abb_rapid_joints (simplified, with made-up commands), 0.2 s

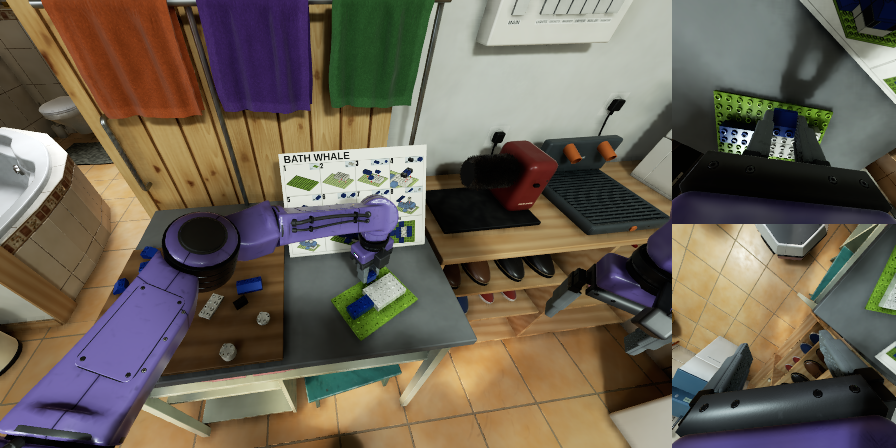R joints 151 96 52 128 43 144 -171, 350 -376 237, 0 0 -100, 50 86 0, 94. L joints 95 -2 68 60 -48 -87 -58, 553 -48 52, 0 0 -100, 63 -78 0, 30. Torso joints 761. Base. Camera 132 6 640, 71 5 -70, 7 -100 0
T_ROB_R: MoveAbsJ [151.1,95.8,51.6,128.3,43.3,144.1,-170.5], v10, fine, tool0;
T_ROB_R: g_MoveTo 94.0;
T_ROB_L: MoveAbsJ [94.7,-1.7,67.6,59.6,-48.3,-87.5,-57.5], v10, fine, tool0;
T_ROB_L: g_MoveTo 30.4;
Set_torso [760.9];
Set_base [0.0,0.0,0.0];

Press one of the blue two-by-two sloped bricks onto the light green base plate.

T_ROB_L: MoveAbsJ [93.7,-2.1,67.1,59.0,-49.0,-86.4,-58.1], v40, fine, tool0;
T_ROB_L: g_MoveTo 0.0;
